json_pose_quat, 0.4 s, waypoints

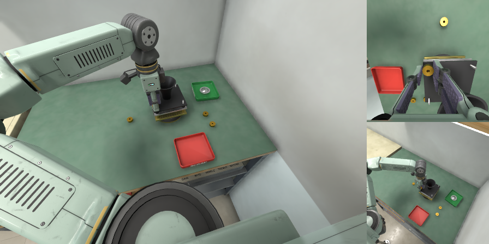R 639 -22 124, 0 0 -100, 100 1 0, 24. Base. Head -15 52. Camera 229 -20 519, 60 -16 -79, -26 -96 0
{"arm": {"position": [0.639, -0.022, 0.124], "rotation": [0.001, 0.704, 0.711, 0.000], "gripper": 0.024}, "base": [0.000, 0.000, 0.000], "head": [-0.266, 0.905]}

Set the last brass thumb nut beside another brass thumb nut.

{"arm": {"position": [0.634, -0.018, 0.155], "rotation": [0.001, 0.709, 0.705, 0.000], "gripper": 0.015}}
